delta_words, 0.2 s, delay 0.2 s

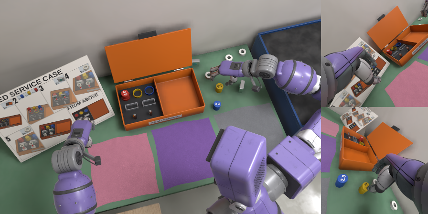R 217 1208 666, -20 98 8, -91 -22 35, 48, tips 15 15 124, 24 78 126, 7 78 125, -10 40 66. L -273 1097 391, 1 98 18, -1 18 -98, 37, tips 15 -20 124, 21 -73 126, 4 -73 125, -12 -73 121. Base. Camera 1300, -2 91 41, 100 3 0

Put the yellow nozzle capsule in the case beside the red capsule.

R right 5 down 22 tipaway 0 open 1t500500500i500500500m500500500r500500499 L right 0 close 1t500500500 B500500500
